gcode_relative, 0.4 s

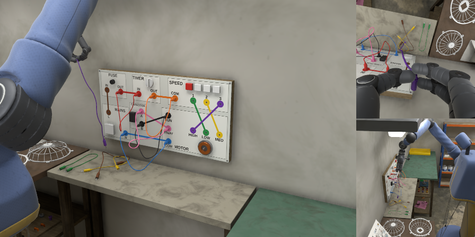R 720 213 1312, 20 0 -98, -14 99 -2, 0, tips 0 -12 157, 15 2 160, -15 13 161. Base. Camera -398 -933 1526, 83 48 -29, 50 -87 -1

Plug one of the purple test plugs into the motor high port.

G91 G1 X-1.8 Y0.8 Z0.1
